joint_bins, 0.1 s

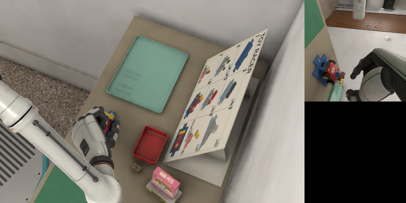R joints 85 58 67 -76 -144 33, 315 -504 108, 84 16 -51, -10 98 15, 15, tips 22 40 177, 30 92 178, 1 61 105, -15 57 94, -30 55 85. Torso joints 460. Camera -96 -945 1328, 40 28 -88, 64 -77 5

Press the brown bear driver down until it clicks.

128 128 128 128 128 128 30 128 128 128 128 128 128 128 128 128 128 128 128 128 128 128 128
